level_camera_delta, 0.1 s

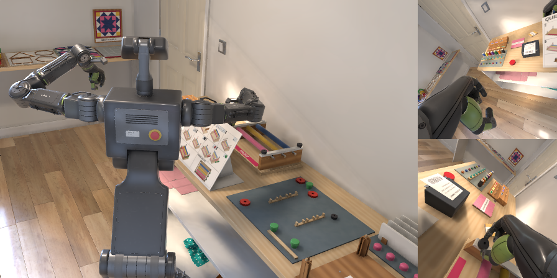R 174 927 2110, 0 100 0, -49 0 87, 12, tips 11 27 125, 16 64 125, 6 44 72, -10 41 64, -21 40 58. L -485 689 1882, 1 100 0, -26 0 -97, 16, tips 17 -26 107, 17 -69 108, 6 -44 74, -10 -40 66, -22 -39 60. Base. Camera 1857, 3 44 90, 100 -6 0

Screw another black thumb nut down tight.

R499499500500500500506t503495500i499505500m500500500r500500499l500500500 L500500500500500500501t500500500i500500500m500500500r500501500l501500500 B500500500
